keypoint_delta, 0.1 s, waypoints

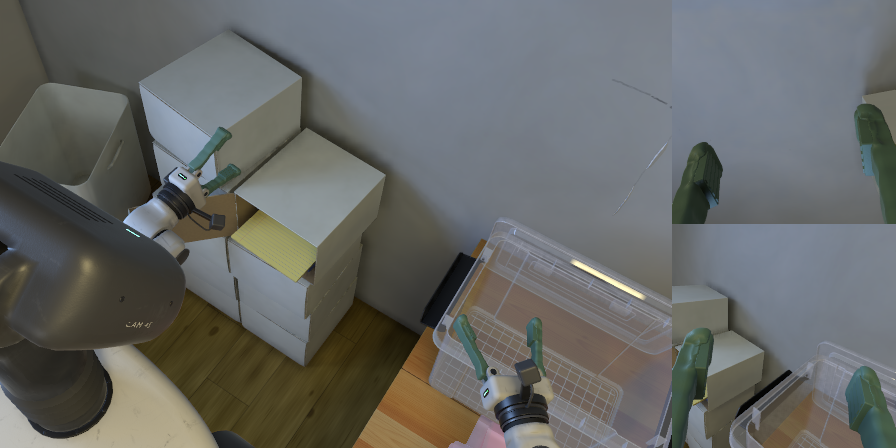R 300 816 425, -7 7 100, 99 12 6, 100. L -138 895 809, 62 -14 77, 9 99 11, 100. Camera 1911, 6 80 59, 100 -7 0

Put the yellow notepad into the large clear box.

R500499500500500500500500500 L500517500
